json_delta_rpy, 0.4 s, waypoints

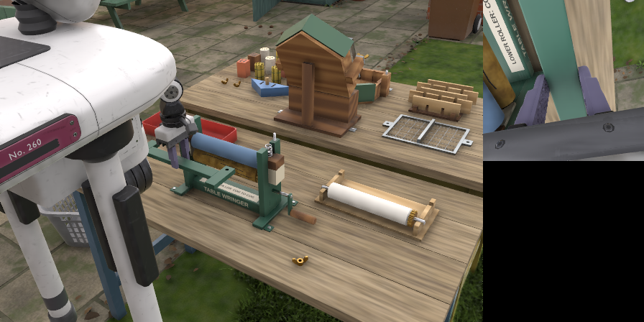R 587 167 952, 1 0 -100, -100 5 -1, 36. Base. Camera -219 -622 1636, 69 49 -53, 55 -83 -6

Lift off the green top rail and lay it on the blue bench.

{"arm": {"position": {"x": -19.7, "y": 16.5, "z": -106.8}, "rotation": {"roll": 0.1, "pitch": 0.2, "yaw": 0.8}, "grip": 0.00}, "base": {"forward": -0.5, "left": 0.5, "turn_left": 0.0}}
